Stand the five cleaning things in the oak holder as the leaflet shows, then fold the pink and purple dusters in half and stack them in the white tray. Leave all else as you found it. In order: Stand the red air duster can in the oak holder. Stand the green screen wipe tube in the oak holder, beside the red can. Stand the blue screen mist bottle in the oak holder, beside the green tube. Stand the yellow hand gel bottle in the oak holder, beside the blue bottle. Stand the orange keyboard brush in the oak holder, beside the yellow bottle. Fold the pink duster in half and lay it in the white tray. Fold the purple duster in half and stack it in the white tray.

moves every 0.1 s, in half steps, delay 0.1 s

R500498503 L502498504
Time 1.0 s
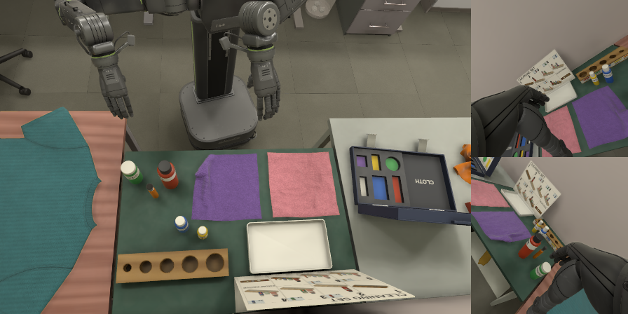C568 R436688367500600500532500405080t513490603i518589604m503590605r489590602l476588586e389676444 L527660355500600500468500595081t513510603i518411604m503410605r489410602l476412586e569615437

R500494503 L502494504
R500482503e500484500 L502482504e497486497
R503464503e500466500 L503466503e497468497
R503446503e500450497 L503448503e497454497
R503438503e501446496 L502438504e497450497
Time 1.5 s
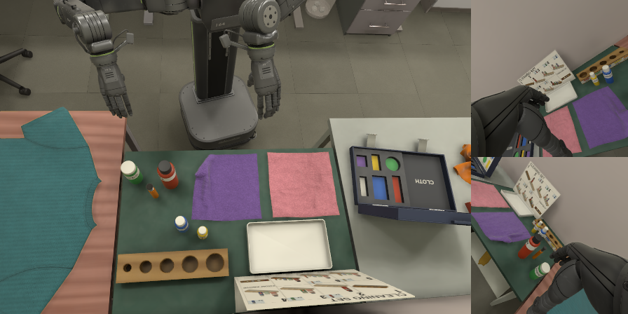C568 R436684367500600500532500405080t513490603i518589604m503590605r489590602l476588586e389672444 L527657355500600500468500595081t513510603i518411604m503410605r489410602l476412586e569610437

R502438504e501446496 L502438504e497450497
R500442503e500446497 L500442503e497450497
R500444503e500448500 L500446503e497450497
R501448501e500448500 L500448503e497450497
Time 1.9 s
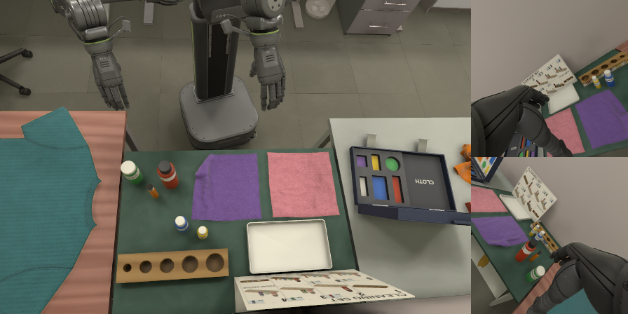C568 R436673367500600500532500405080t513490603i518589604m503590605r489590602l476588586e389662443 L527646355500600500468500595081t513510603i518411604m503410605r489410602l476412586e569601437

R503448503e500448500 L502448504e499450499
R503450503e500450500 L503452503e499450499
R502460504e500452506 L503460503e500452497
R502476504e500468506 Le498468496
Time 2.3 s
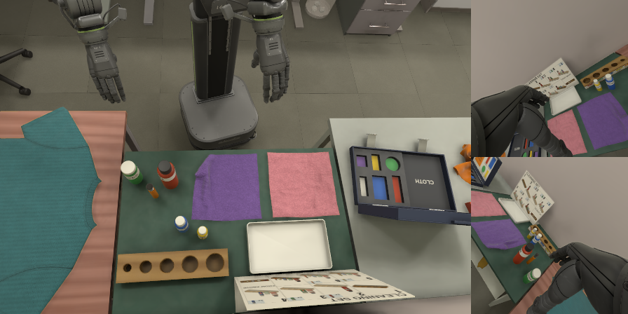C568 R436665367500600500532500405080t513490603i518589604m503590605r489590602l476588586e389653443 L527637355500600500468500595081t513510603i518411604m503410605r489410602l476412586e569591437

L502490504
hold
hold
hold
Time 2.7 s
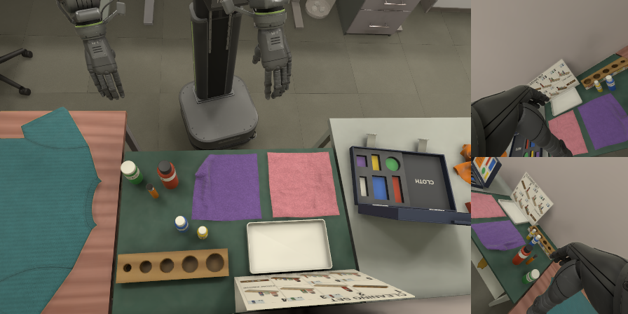C568 R436663367500600500532500405080t513490603i518589604m503590605r489590602l476588586e389651444 L527636355500600500468500595081t513510603i518411604m503410605r489410602l476412586e569589437

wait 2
R501500501
R503502500500502497500
R505506497e501508496
R508510494500502494500e504516490
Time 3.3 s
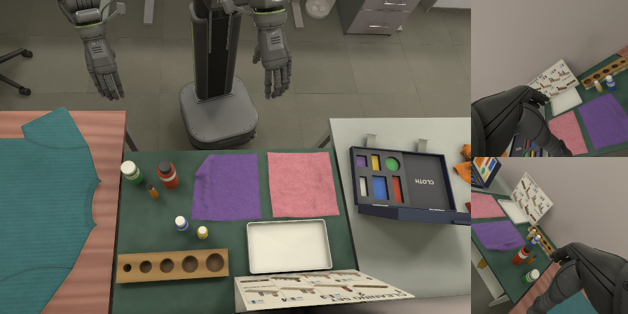C568 R436663367501600500532500405080t513490603i518589604m503590605r489590602l476588586e389652444 L527635355500600500468500595081t513510603i518411604m503410605r489410602l476412586e569589437

R512516489501502493500e505522486
R516520488502504491500e506524481
R520522483501504490500e507526480
R526524483501504490500e509528478
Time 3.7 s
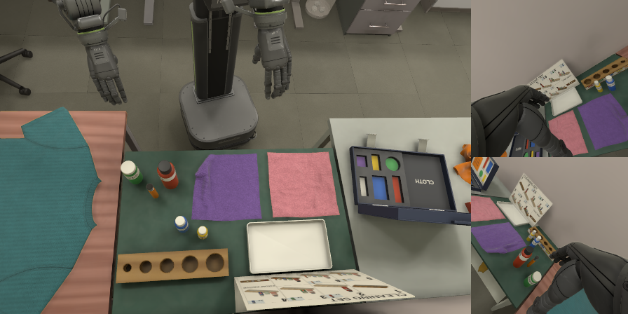C568 R438666365505600501530500405080t513490603i518589604m503590605r489590602l476588586e390654442 L527635355500600500468500595081t513510603i518411604m503410605r489410602l476412586e569589437

R533526478501502490500e510530474
R540526476501502490500e514528467
R545526473501500490500e515528462
R551524473499500492500e517524459
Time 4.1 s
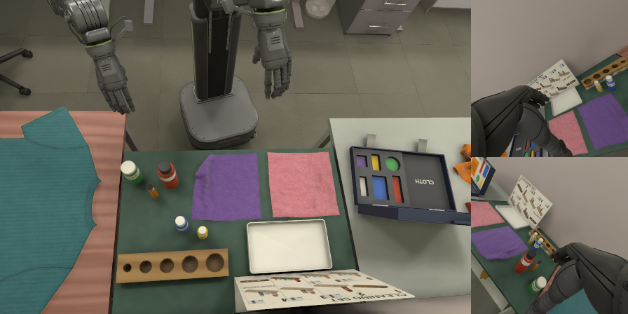C568 R444671360511599502528499404080t513490603i518589604m503590605r489590602l476588586e392660435 L527635355500600500468500595081t513510603i518411604m503410605r489410602l476412586e569589437

R555522471498498493500e519524458
R559520472498498493500e521514452
R562516472498498496500e521514452
R561514474497498497500e523506450
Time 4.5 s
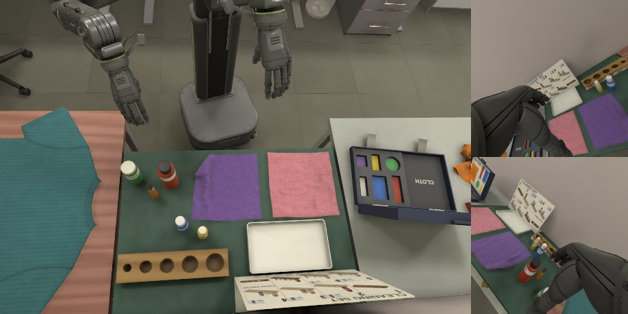C568 R453675355515599502529497404080t513490603i518589604m503590605r489590602l476588586e395663429 L527635355500600500468500595081t513510603i518411604m503410605r489410602l476412586e569589437

R561510474496496502500e523500450
R559508475495496503500e523496453
R555504477495496503500e521488455
R550502480493498505500e520484459
